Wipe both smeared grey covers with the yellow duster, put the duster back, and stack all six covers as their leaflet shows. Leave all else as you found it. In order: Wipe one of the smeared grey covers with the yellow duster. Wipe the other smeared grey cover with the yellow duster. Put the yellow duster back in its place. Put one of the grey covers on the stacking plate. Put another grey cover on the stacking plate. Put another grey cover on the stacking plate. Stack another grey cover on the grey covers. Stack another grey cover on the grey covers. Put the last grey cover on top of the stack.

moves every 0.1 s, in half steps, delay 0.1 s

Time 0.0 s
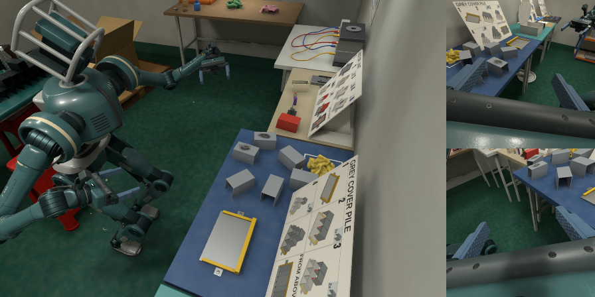C544 R416666386567534566570498429110e312682351 L483649513506516401401516496110e416682571

hold
R500496500 L500496500
R500488500e500488500 L500488500e500488500
R500476500e500474500 L500474500e500474500
R500464500e500462500 L500462500e500462500
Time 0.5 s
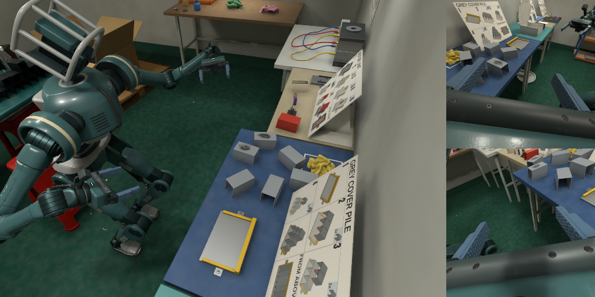C544 R416664386567534566570498429110e313681351 L483648513506516401401516496110e417681571

R500454500e502458498 L500454500e502456500
R500446500e504454496 L500448500e502452502
R500452500e502456498 L500452500e502456500
R500458500e500458500 L500458500e500458500
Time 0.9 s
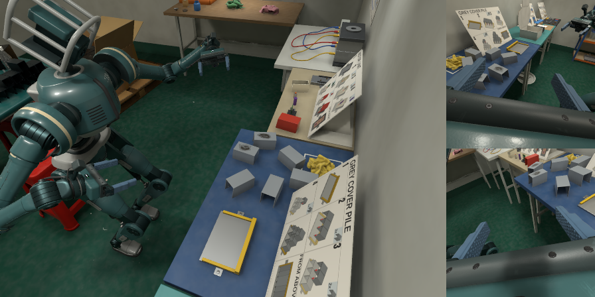C544 R416654386567534566570498429110e313673350 L483637513506516401401516496110e417672571

R500460500e500460500 L500460500e500460500
R500460500e500460500 L500462500e500460500
R500460500e500460500 L500460500e500460500
R500458500e500458500 L500458500e500458500
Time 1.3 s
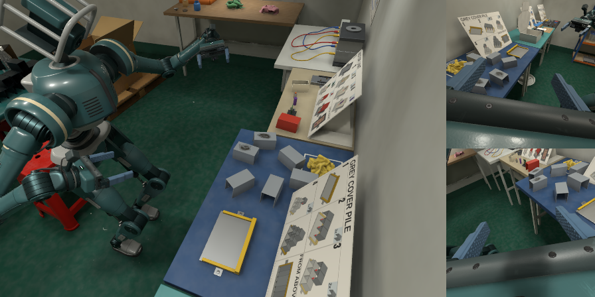C544 R416646386567534566570498429110e313664350 L483629513506516401401516496110e417663571

R500456500e500458500 L500456500e500458500
R500458500e500458500 L500458500e500458500
R500460500e500460502 L500460500e500460500
R500460500e500458502 L500460500e500458500
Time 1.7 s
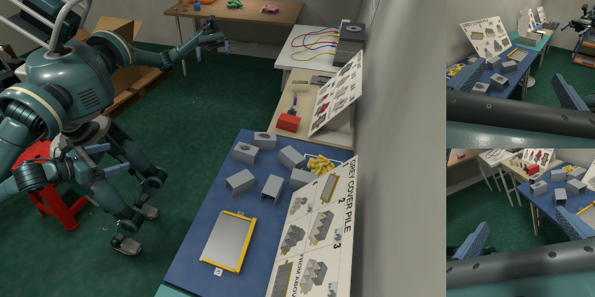C544 R416636386567534566570498429110e313655350 L483620513506516401401516496110e417654571

R500458500e500458500 L500458500e500458500
R500458500e500458500 L500458500e500458500
R500462500e498460502 L500462500e498460500
R500468500e496460504 L500468500e496462498
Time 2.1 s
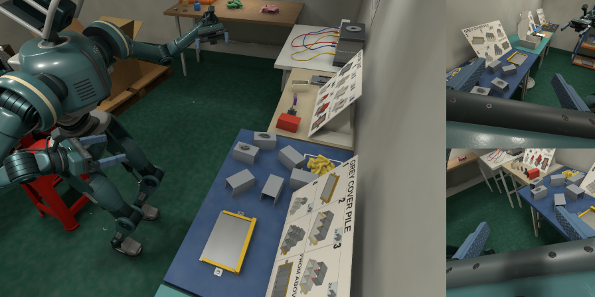C544 R416628386567534566570498429110e313646350 L483611513506516401401516496110e417645571

R500478500e495470507 L500478500e496472498
R500490500 L500490500
hold
hold
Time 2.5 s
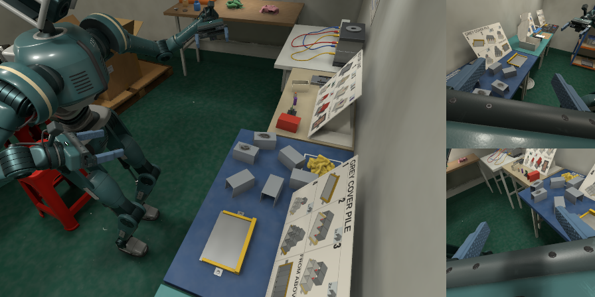C544 R416624386567534566570498429110e312640351 L483607513506516401401516496110e416640571

hold
hold
hold
B505497496
B514492489
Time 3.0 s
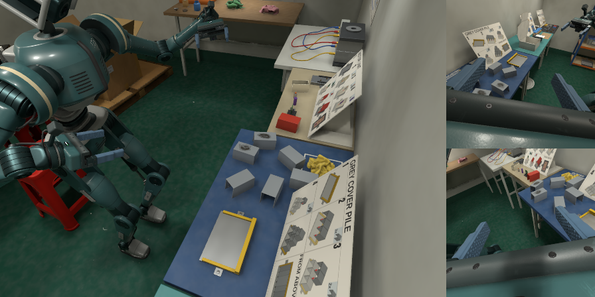C544 R416624386567534566570498429110e312640351 L483607513506516401401516496110e416640571

B524485480
B533479473
L502500496 B541473467
B548469461
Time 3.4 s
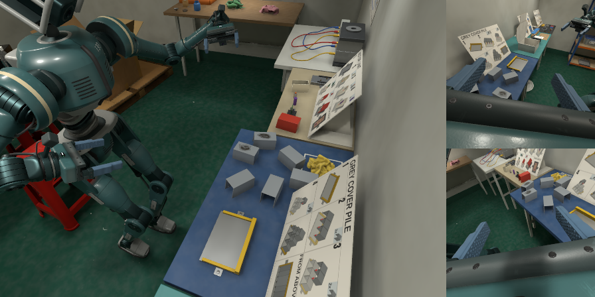C544 R419624373571534561566498425110e314640345 L494607495500516401401516503110e429640560

B552466457
B555464454
B556463453
B556463453
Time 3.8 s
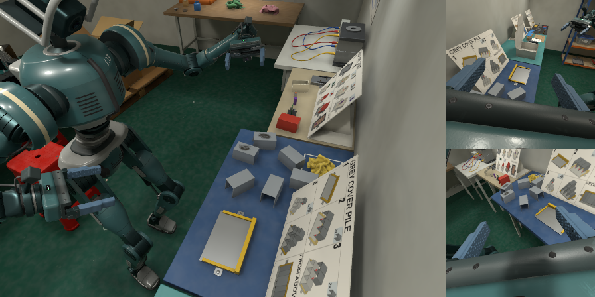C544 R425624345579534552555498417110e316640331 L515607456487516402403516515110e457640530

B554465455
B549468460
B544471464
B536476470
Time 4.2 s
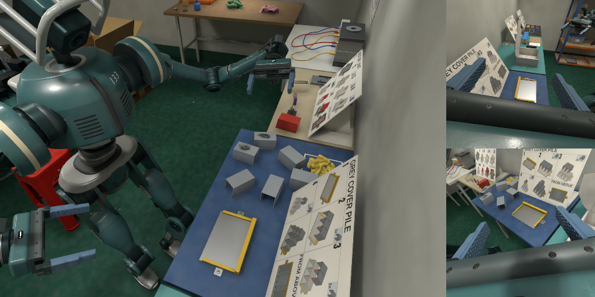C544 R426624316584534541544498410110e317640317 L530607415475516405405516528110e482640495

B528482477
B518489485
B509495493
hold
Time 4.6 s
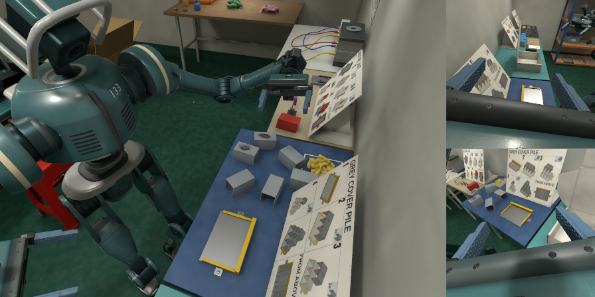C544 R425624302587534536539499408110e316640308 L535607394469516406407516533110e494640474

hold
hold
hold
hold
L509512504504492500460
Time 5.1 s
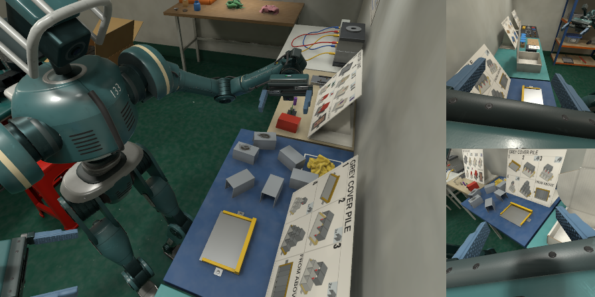C544 R425624302587534536539498408110e316640308 L535607395469516406407516533110e495640474

L521530510511482499460
L541556519520464499461
L557578529529450499500
L568592537535440502500
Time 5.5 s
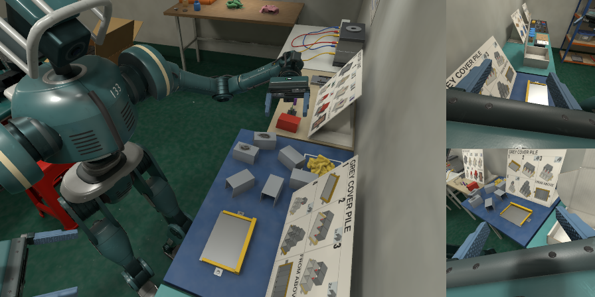C544 R425624302587534536539498408110e316640308 L539613397482523404403514522087e491640478

L572598540535436507500
L574602543535432511500e466492540
L571600547534432514500
L569598548531432518500
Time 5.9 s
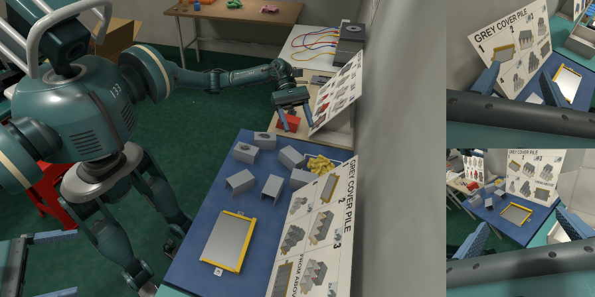C544 R425624302587534536539498408110e316640308 L554634405523547415403509479066e483639488

L567600547531432520500
L565600548526432525500e521488489
L563598549523430528500e530508467
L560600548521428532500e535524446
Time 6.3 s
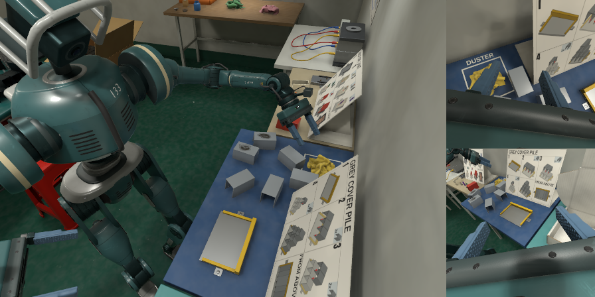C544 R425624302587534536539498408110e316640308 L568655414549568445422505437066e484634490

L558598547518430531500e539530431
L552594545512434532500e539532422
L545586540509438531500
L530564528506454526500
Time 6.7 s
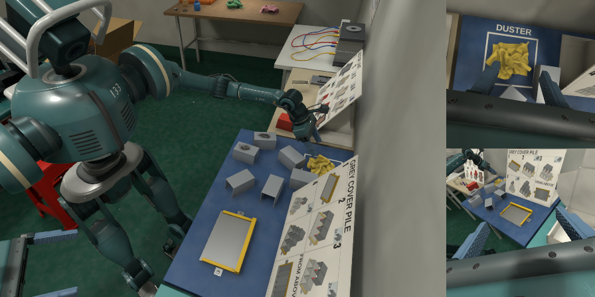C544 R425624302587534536539498408110e316640308 L581675425550584480461501408066e492640477

L516540514504470516500
L507518505502486508500
hold
L500500500
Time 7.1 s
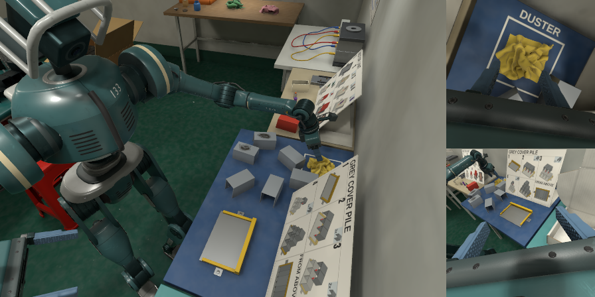C544 R425624302587534536539498408110e316640308 L586685429542591494485500401066e496642467

hold
L499502498
L503510496
L504522494
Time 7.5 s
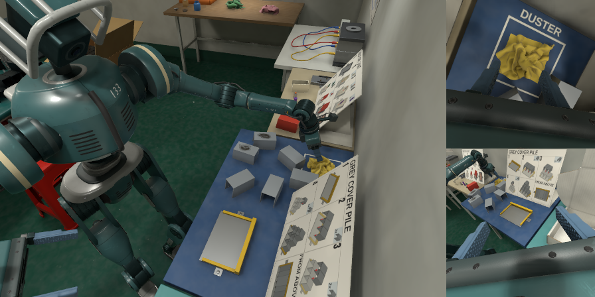C544 R425624302587534536539498408110e316640308 L586685429542591494485500401066e496642467

L506538490
L510550488
L515554490
L517550494
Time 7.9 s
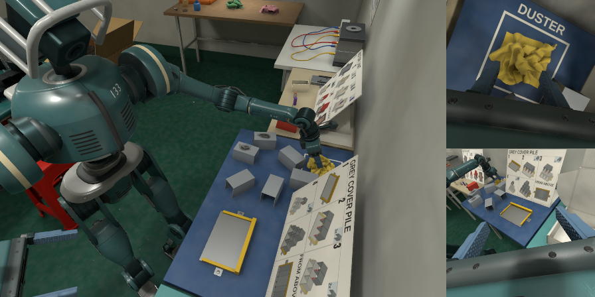C544 R425624302587534536539498408110e316640308 L588694427541591494485500401066e497644464

L516538496
L511526499499500498460
L506514499499500498460
L503508501500500500460
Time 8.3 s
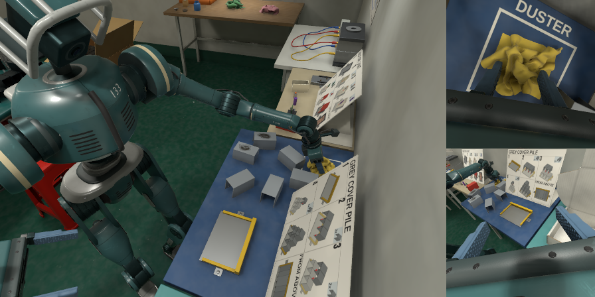C544 R425624302587534536539498408110e316640308 L591701426542591493485500401055e498645458

L504504498500500500490
L502504499500500500490
L502504499500500500490
L502502499500500500490
